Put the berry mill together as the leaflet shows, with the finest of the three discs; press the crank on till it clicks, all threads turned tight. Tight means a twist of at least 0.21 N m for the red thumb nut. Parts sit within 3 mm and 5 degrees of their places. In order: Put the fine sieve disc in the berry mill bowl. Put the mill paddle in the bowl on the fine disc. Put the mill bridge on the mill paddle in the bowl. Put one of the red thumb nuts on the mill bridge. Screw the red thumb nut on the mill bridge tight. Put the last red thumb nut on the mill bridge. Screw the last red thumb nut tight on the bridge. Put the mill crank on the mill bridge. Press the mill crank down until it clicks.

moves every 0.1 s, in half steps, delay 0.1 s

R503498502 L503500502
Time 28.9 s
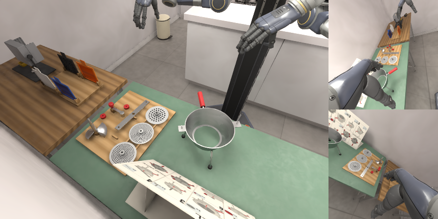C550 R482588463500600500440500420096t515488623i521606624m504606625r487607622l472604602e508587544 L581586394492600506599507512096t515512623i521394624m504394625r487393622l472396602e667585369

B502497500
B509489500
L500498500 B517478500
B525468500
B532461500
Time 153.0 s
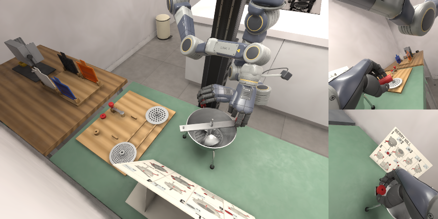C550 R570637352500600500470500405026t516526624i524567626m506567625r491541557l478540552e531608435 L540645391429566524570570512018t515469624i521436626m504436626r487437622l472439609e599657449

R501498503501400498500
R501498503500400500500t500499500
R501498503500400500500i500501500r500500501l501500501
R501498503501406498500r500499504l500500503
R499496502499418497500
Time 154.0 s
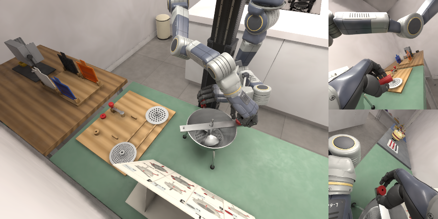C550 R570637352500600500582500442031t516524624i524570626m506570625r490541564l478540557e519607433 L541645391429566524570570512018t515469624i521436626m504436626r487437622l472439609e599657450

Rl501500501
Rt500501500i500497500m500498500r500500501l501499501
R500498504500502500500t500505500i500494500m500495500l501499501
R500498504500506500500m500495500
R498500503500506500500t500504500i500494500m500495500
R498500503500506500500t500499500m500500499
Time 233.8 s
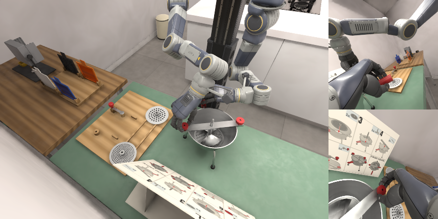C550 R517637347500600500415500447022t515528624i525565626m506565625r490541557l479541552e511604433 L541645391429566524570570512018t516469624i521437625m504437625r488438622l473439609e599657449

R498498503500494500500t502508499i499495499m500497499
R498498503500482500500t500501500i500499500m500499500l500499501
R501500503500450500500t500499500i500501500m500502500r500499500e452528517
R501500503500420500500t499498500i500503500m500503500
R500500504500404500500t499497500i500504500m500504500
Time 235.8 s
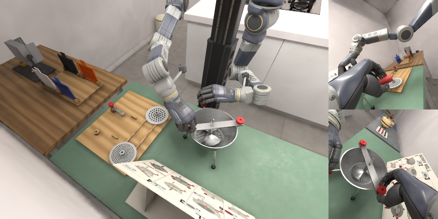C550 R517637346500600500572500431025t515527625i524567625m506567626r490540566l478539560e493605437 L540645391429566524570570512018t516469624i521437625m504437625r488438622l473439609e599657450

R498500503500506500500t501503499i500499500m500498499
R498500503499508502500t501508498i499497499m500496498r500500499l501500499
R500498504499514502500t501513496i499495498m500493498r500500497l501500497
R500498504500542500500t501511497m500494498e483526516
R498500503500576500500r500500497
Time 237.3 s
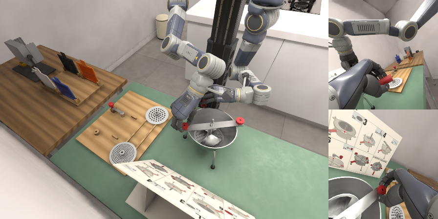C550 R517638347500600500417500444022t515529625i524566625m506565625r490541557l479540552e509606434 L540645391429566524570570512018t516469624i521437625m504437625r488438622l473439609e599657450

Rr499501499l500501499
R498498503500500500500
hold
hold
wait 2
R501498503500494500500t501508498i499496499m500497499r500501500
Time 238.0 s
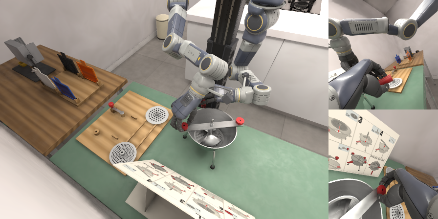C550 R517638347500600500415500447022t515529624i524566626m506565625r490542556l478541551e511604433 L540645391429566524570570512018t516469624i521437625m504437625r488438622l472439609e599657450

R501498503500482500500t500501500i500499500m500499500r500501500e478508505
R499498502500450500500t500499500i500501500m500501500r500499500
R499500502501420498500t500497500i500503500m500503500r500499500 Lr500503499l501502499
R500500504501404498500t500497500i500504500m500504500
R500498504498402499500t500497500i500504500m500504500
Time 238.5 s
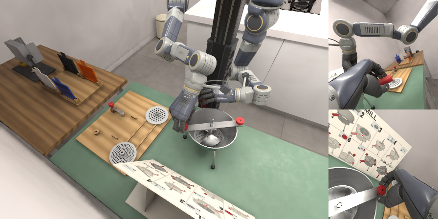C550 R517638346500600501447501415027t515526625i524568626m506567625r490542556l478541551e502610436 L540645391429566524570570512018t516469624i521437625m504437625r488438622l472439609e599657449

R500498504498402499500t500497500i500502500r500500501l500500501e448514524
R500498504500402500500r500499502l500499503
R499498502500400500500t500499500r500499506
R499498502500402500500r500499505l501498506
R501498503498412499500l501500504
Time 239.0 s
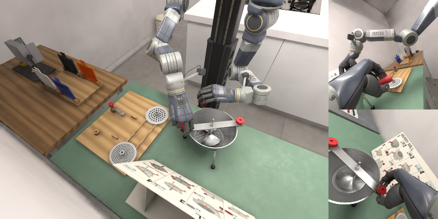C550 R517638347499600501537501407033t515523625i524571626m506570625r490540560l478540554e490613441 L540645391429566524570570512018t516469624i521437625m504437625r487438622l472439609e599657449

R502498504498426499500r500500502
R501498503498456499500t500501500r500500502l500500502
R501498503500484500500r500500502
Rr500500502
Rr500500502l501500501
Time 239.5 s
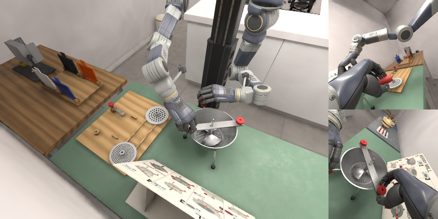C550 R517638347500600500573500432032t515524625i524571626m506570625r490540564l478540558e492604437 L540645391429566524570570512018t516469624i521437625m504437625r487438622l472439609e599657450

Rt500505500i500495500m500495500r500500502
R501498503500504500500t500506500i500494500l501500501
R501498503500506500500t500506500i500494500m500495500
R500498504500506500500t500501500i499493500m500494500
R500500504500508500500t501505498i499497499m500498499
R498500503500508500500t501510497i499495498m500496498r500500497l500500498
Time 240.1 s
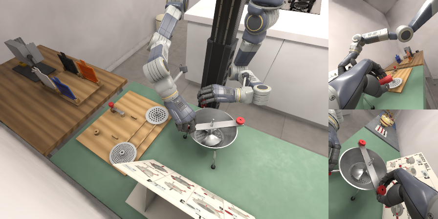C550 R517637346500600500571500429024t515527625i524566626m506566626r490540566l479539560e492605437 L540645391429566524570570512018t516469624i521437625m504437625r487438622l472439609e599657450

R498500503500512500500t502516495i499494497m500495497
R498498503500542500500t502514496r500500497l500500497
R500498504500576500500m500494498r500500497
R500498504499592502500i499493498r500500497l501501498
R501498503500596500500l501501498
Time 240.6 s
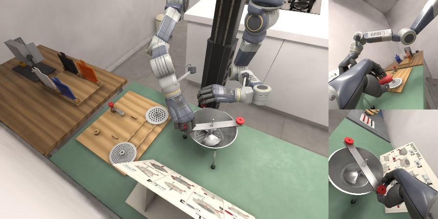C550 R517638347500600501544501410022t515529624i524566625m506566625r490540563l479540557e490611441 L540645391429566524570570512018t516469624i521437625m504437625r487438622l472439609e599657450

R501498503498598499500r500500497l501501498
R501498503500598500500e532488482
R502498501500598500500r500501497l500500498
R500498500500598500500
R499496502500588500500r500501498l500500498
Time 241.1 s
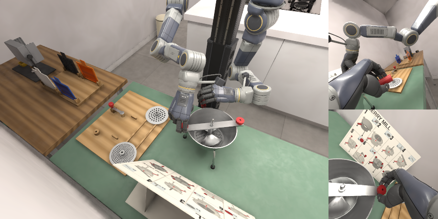C550 R517638347500600500448500415022t514529624i524565625m506565625r490541558l479541553e501610436 L540645391429566524570570512018t516469624i521437625m504437625r487438622l472439609e599657449

R499496502500576500500
R500496504500548500500
Rt503513497r499501499l500501499
hold
hold
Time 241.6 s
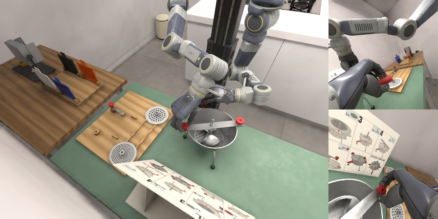C550 R517638347500600500415500447022t515528624i524565625m506565625r490542557l478541552e510604433 L540645391429566525570570512018t516469624i521437625m504437625r487438622l472439609e599657449

hold
hold
R501496503
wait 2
R501496503500494500500t501507498i499496499m500497498
R501496503500482500500t500501500i500499500m500499500
R499496502498452499500t500499500i500501500m500501500
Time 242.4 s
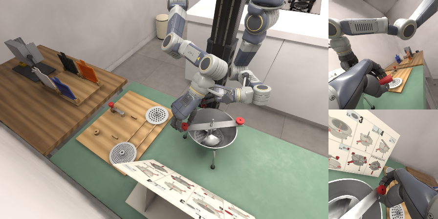C550 R517638347500600501416501445022t515528624i524566625m506565625r490542556l478542551e510604433 L540645391429566524570570512018t516469624i521437625m504437625r487438622l472439609e599657449

R498498503498420499500t500497500i500502500m500503500e428544529
R500498504500404500500t500497500i500504500m500504500
R500500504500402500500
R500500504500402500500t500498500i500502500m500502500r500499502l500499501
R498500503500402500500l500498504
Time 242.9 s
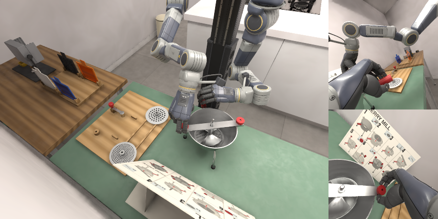C550 R517637346500600501472501404030t515525624i525570625m506569625r490542556l478542551e495613439 L540645391429566524570570512018t516469624i521437625m504437625r487438622l472439609e599657449

R499498502498402499500i499500500r500499506l500499503
R499498502498406499500l501499505
R499500502500414500500l501499504
R501498503500424500500r500500502l501499504
R502498504498452499500r500500502
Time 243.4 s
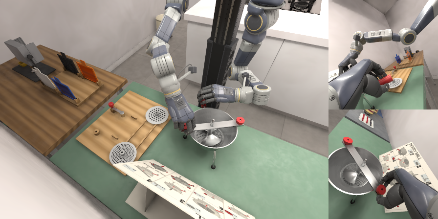C550 R517637346499600500557501418031t515524624i524570625m506570625r490541562l478540557e491609439 L540645391429566524570570512018t516469624i521437625m504437625r487438622l472439609e599657450

Rr500500502
R500500504500498500500r500500502
Rr500500502
R500498504 Lt500489497i500506498m500503499l500501500
hold
Rt500503500i500496500m500497500
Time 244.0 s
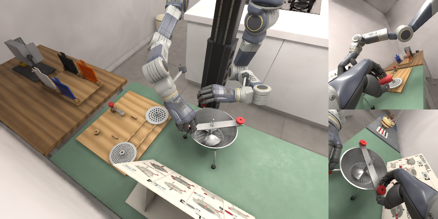C550 R517637346500600500573500431031t515524624i524570625m506570625r490540566l479539559e493604437 L540645391429566524570570512017t516469624i521437625m504437625r487438622l472439609e599657450

R500500504500502500500t500505500i500495500m500495500
R498500503500506500500i500495500m500495500
R498500503500506500500t500505500i500499500m500499500
R498498503500506500500t500501500i500498500m500499500
R498498503500508500500t500506499i499496499m500497499r500500499
R501500503500512500500t501510497i499493498m500494498r500500497l501500497
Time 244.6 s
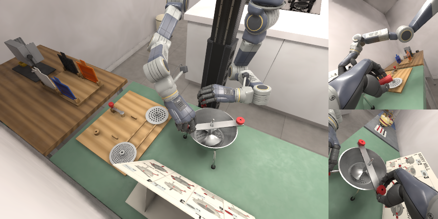C550 R517637346500600500570500429025t515528625i524567626m506567626r490540566l479539559e492605437 L540645391429566524570570512018t516469624i521437625m504437625r487438622l472439609e599657450

R501500503500540500500t501512496i499492497m500493497e482522514
R500498504500572500500i499493498r500500497
R500498504500590500500t502513497i499492499m499493498r500500497l501500497
R501498503500596500500i499492498
R501498503500598500500i499492498r500500497
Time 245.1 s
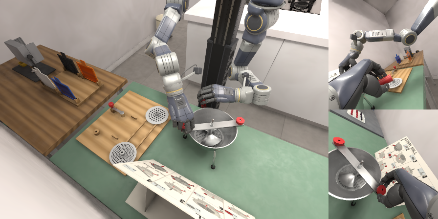C550 R517637347500600500529500404022t515529624i524566625m506565625r490540562l479539556e489612441 L540645391429566524570570512018t516469624i521437625m504437625r487438622l472439609e599657450

R501498503500598500500m500494498r500501497l500500498
R501498503500598500500
R499498502500598500500
R499498502500590500500m500495498r500501498l500501499
R501498503500578500500
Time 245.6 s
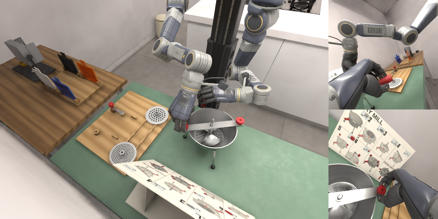C550 R517637347500600500442501419022t514528624i524565625m506564625r490541558l479539553e500610436 L540645391429566524570570512018t516469624i521437625m504437625r487438622l472439609e599657450

R501498503499550502500
Rt503514496r500501499l500501499
hold
hold
R498498503500494500500t502508498i499496499m500497499
